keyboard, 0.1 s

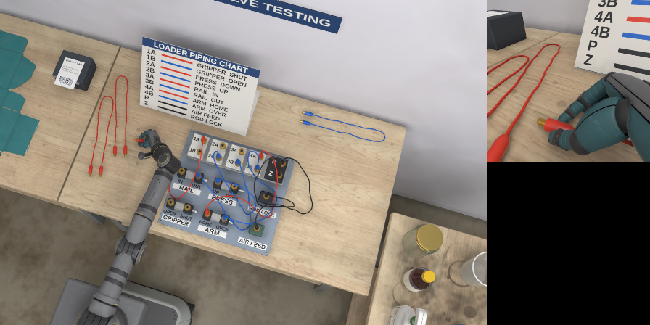R -350 1951 673, -70 70 11, 16 0 99, 4, tips 13 27 105, 13 50 106, 6 38 53. Base. Camera 1957, 2 96 29, 100 -2 0

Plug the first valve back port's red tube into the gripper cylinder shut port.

> z2 thumb 0 -1 0 index 0 1 0
